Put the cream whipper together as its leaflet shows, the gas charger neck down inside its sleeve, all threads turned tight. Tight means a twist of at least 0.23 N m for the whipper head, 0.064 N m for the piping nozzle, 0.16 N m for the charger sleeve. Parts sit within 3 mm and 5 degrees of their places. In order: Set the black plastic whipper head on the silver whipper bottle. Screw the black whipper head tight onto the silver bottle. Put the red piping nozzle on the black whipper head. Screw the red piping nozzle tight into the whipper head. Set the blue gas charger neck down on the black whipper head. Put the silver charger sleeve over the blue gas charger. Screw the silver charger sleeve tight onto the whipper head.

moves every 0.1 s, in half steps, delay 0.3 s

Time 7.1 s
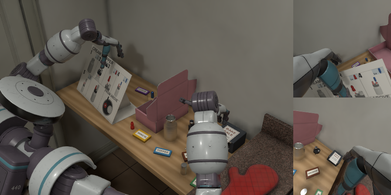C537 R556759528499600500564500577119t521486652i530630654m506630655e531770414 L441755663500600500435500424119t522514652i530370654m506370654e326760640

hold
R500496500 L500496500
R500488500e499488497 L500488500e509502500
R498478499e498474495 L499478497e514500498
R499468497e496464494 L499468497e513492495
R498462499e495460496 L498460499e511480494
R500454500e496454498 L500452500e514470493
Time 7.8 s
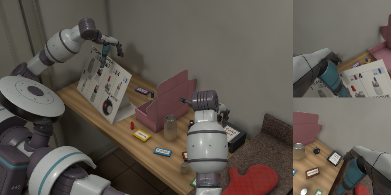C537 R556757528499600500564500577119t521486652i530630654m506630655e531770414 L441753663500600500435500424119t522514652i530370654m506370654e327760640

R500446500e497450501 L500448500e516466494
R500438500e500448504 L500440500e518462495
R500446500501500498500e499452502 L500446500e513462495
R500454500e498456499 L501452498e509464495
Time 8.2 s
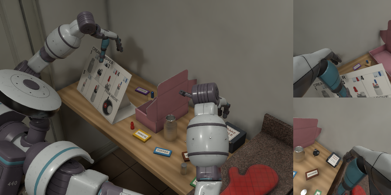C537 R556748527499600500564500577119t521486652i530630654m506630655e531761413 L440744663501600500435500424119t522514652i530370654m506370654e330756639

R500460500e497460497 L500458500503500499500e504466495
R500458500e496460498 L500460500e504468495
R500458500e496458498 L500460500500500500500e505464494
R500454500e496454498 L500454500e507460494
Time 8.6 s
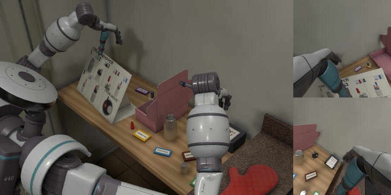C537 R556737527500600500564500577119t521486652i530630654m506630655e530751414 L440732662501600500435500424119t522514652i530370654m506370654e333749637

R500452500e496452498 L500450500e507458494
R500450500e496452498 L501450498e507458494
R500452500e495452496 L500452500e503458493
R500454500e494452495 L500454500e502458492
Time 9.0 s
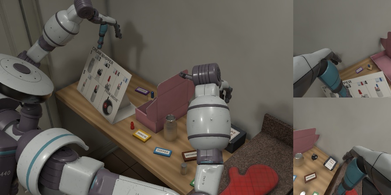C537 R556728527500600500564500577119t521486652i530630654m506630655e530742414 L440723663501600500435501424119t522514652i530370654m506370654e334741636

R500450500e494448495 L498448499e502454492
R498448499503500499500e494446495 L499450497e502454492
R498454499e493452492 L501454498e500458491
R499456497e494452495 L501456498503500499500e502458490
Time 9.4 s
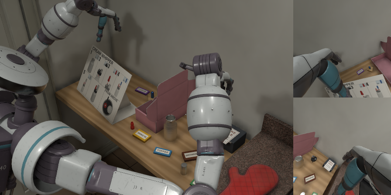C537 R556718527500600500564500577119t521486652i530630654m506630655e529731414 L440713663501600500435501424119t522514652i530370654m506370654e335732635

R501456498e493450497 L500454500e501458489
R500458500e492450494 L499458502e500458487
R500458500e492448494 L497458501e500456485
R500456500e490446493 L498458499e499454484
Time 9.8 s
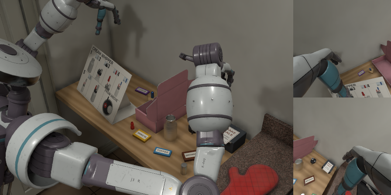C537 R556708527501600501564499577119t521486652i530630654m506630655e528721413 L440703662501600501435502424119t522514652i530370654m506370654e336723633

R500460500e489448495 L501460498e501456483
R500466500e487452494 L502466501499500502500e503460479
R502476501499500502500e485452491 L502476501e500464476
R504486502e486462491 L504490502e498476479
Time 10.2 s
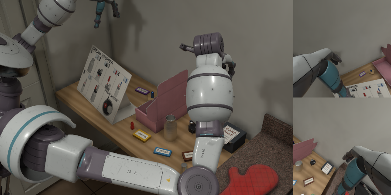C537 R556699527500600501564499577119t521486652i530630654m506630655e526710412 L440694662501600501435502424119t522514652i530370654m506370654e335714630

R503500503497500501500e493480497 L503504503497500501500e502496486
R501512503 L503514503e507510494
Le504506500
hold
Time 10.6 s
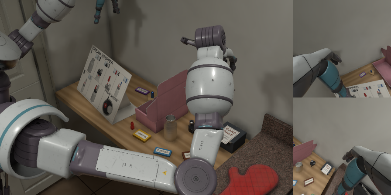C537 R556694527500600501564500577119t521486652i530630654m506630655e523701410 L441690662501600501435501424119t522514652i530370654m506370654e335706625

hold
hold
E507504
E529518
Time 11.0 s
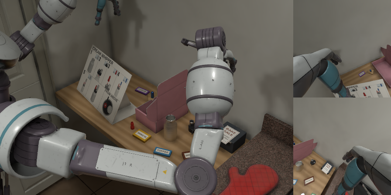C537 R557696528499600500564501577119t521486652i530630654m506630655e523701410 L441692663500600499435499424119t522514652i530370654m506370654e336708625

E561538
E592558
E610569
E607567
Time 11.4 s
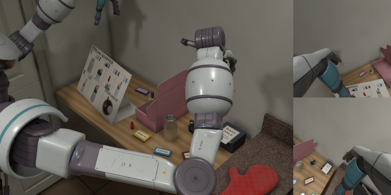C537 R556696528500600500564500577119t521486652i530630654m506630655e523700410 L441691663500600499435500424119t522514652i530370654m506370654e336707625

E584552
hold
hold
hold
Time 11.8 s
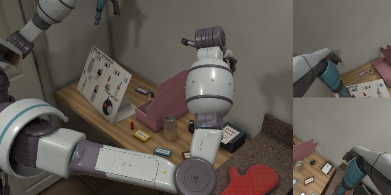C537 R556696528500600500564500577119t521486652i530630654m506630655e523700410 L441691663500600499435500424119t522514652i530370654m506370654e336707625

hold
R500498500
hold
hold
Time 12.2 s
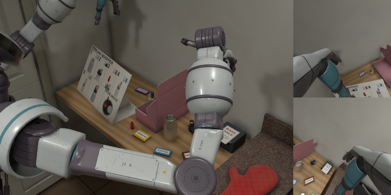C537 R556696528500600500564500577119t521486652i530630654m506630655e523700410 L441691663500600499435500424119t522514652i530370654m506370654e336707625

hold
B500497500
B500493499
B500488498
B500484498
B500480498
B500476497
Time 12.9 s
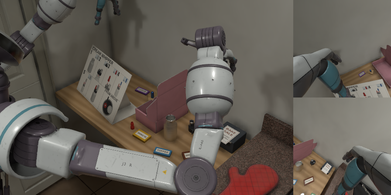C537 R557695527500600500564500577119t521486652i530630654m506630655e524700409 L441691663500600499435500424119t522514652i530370654m506370654e337707624

B500473496
B500470496
B500467496
B500465496
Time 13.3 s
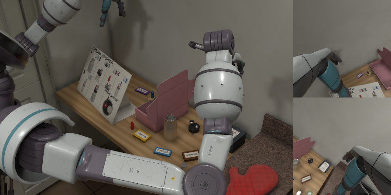C537 R564695520500600500564500576119t521486652i530630654m506630655e530700403 L449691657500600499435500424119t522514652i530370654m506370654e345707619

B500463495
B500462495
B499460495
B499460495
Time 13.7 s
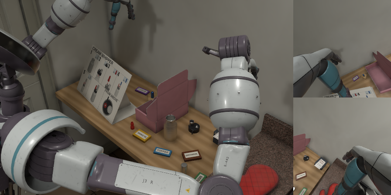C537 R574695509500600500565500576119t521486652i530630654m506630655e539700393 L462691647500600499434500425119t522514652i530370654m506370654e357707611

B500460495
B500461495
B500461495
B500463495
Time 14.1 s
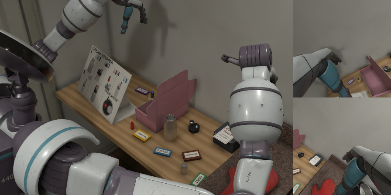C537 R587696496500600500566500575119t521486652i530630654m506630655e550700379 L477691635500600499433500426119t522514652i530370654m506370654e371707600

B500465496
B500467496
B500470496
B500473496
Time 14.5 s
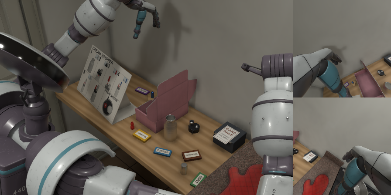C537 R600696482500600500568500574119t521486652i530630654m506630655e561700366 L492691622500600499432500427119t522514652i530370654m506370654e385707590

B500477497
B500480498
B500484498
B500488499
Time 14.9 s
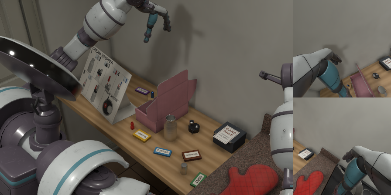C537 R610696471500600500568500573119t521486652i530630654m506630655e570700356 L503691613500600500431500428119t522514652i530370654m506370654e397707581

B500493499
hold
hold
hold
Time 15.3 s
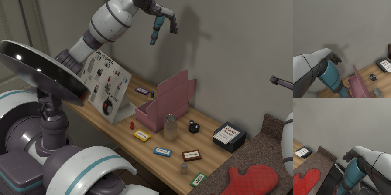C537 R616696465499600500569500573119t521486652i530630654m506630655e575700350 L509691607500600500430500428119t522514652i530370654m506370654e403707576

hold
Li501500500
Li502500500m502500500
Li503500500m503500500
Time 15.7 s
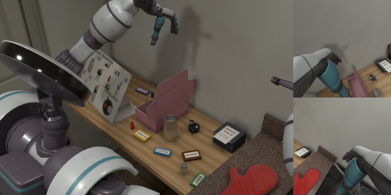C537 R616695465500600500569500573119t521486652i530630654m506630655e575700349 L510691607500600500430500428119t522514652i530370654m506370654e403707576

hold
hold
hold
hold
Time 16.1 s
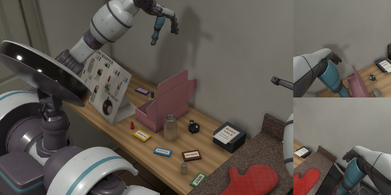C537 R616696464500600500569500573119t521486652i530630654m506630655e575700349 L510691607500600500430500428119t522514652i532371654m508370654e403707576

hold
R500500500
R496504508501498502500
R490508521504494502500
R483514536505492504500e502502511
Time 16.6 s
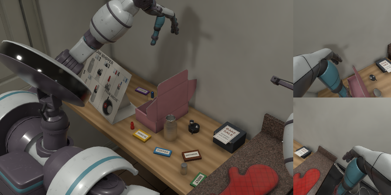C537 R616695464500600500569500573119t521486652i530630654m506630655e575700349 L510691607500600499430500428119t522514652i533371654m509370654e403707576

R474520551508488504500e503500512
R465524565511484505500e505500518
R455532579513482508500e506506523
R444534589515480512500e506506527
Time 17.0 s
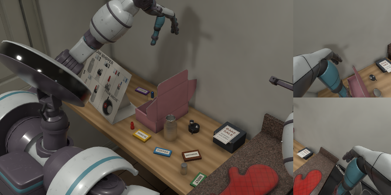C537 R614697468498600502566500575119t521486652i530630654m506630655e576701351 L510691607500600500430500428119t522514652i533371654m509370654e403707576

R433536597519476514500e507506529
R421540604520474515500e507508532
R407542609522474519500e508508536
R397538611525476522500e507506539
